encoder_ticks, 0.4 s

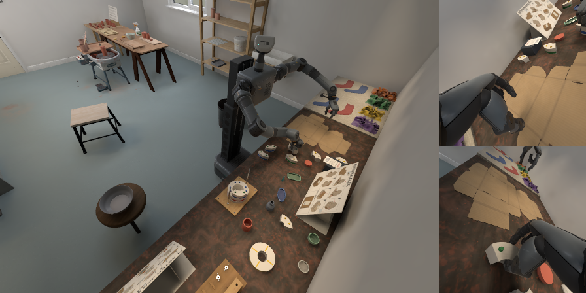R joints 63 37 -94 100 47 -29 27, 489 70 794, 0 0 -100, 38 93 0, 15, tips 16 24 123, 25 67 124, 6 44 64, -13 42 57. L joints 13 94 -32 86 127 -39 -48, 518 540 906, 3 -4 -100, -90 44 -5, 31, tips 16 -14 123, 26 -78 125, 6 -44 75, -13 -40 66. Torso joints 681. Base. Camera 788 -1113 1859, -48 50 -72, 69 72 4
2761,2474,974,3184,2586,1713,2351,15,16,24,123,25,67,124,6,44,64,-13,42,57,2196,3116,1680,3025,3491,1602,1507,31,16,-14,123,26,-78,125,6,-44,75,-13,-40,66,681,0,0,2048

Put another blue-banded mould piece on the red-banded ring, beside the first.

2841,2614,984,3269,2735,1714,2290,0,19,47,117,23,47,118,6,45,63,-13,43,56,2196,3117,1680,3026,3491,1602,1508,31,16,-13,123,26,-79,125,6,-44,74,-13,-40,66,681,0,0,2048
